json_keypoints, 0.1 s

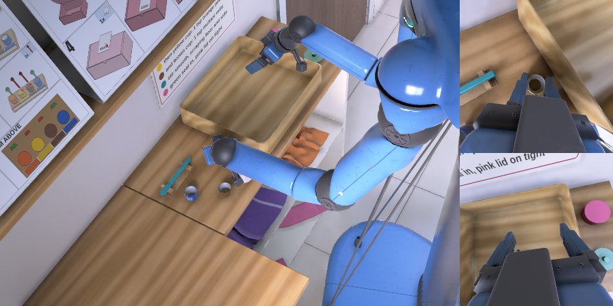R 495 -366 116, 60 -22 -77, -34 -94 0, 94. L 567 -73 26, 32 -56 -76, -87 -49 0, 36. Base. Camera 139 1037 1554, 20 -57 -79, -97 -21 -10
{"right": {"points": [422.8, -340.0, 208.3, 514.6, -312.6, 116.2, 475.8, -419.8, 116.3]}, "left": {"points": [528.9, -6.1, 117.4, 542.6, -87.2, 25.7, 591.2, -59.7, 25.6]}, "base": [0.0, 0.0, 0.000]}

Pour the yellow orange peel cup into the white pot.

{"right": {"points": [422.8, -340.0, 208.3, 514.5, -312.6, 116.3, 475.8, -419.8, 116.3]}, "left": {"points": [529.0, -6.1, 122.0, 544.3, -86.4, 30.3, 589.7, -60.7, 30.3]}, "base": [0.1, 0.2, 0.000]}
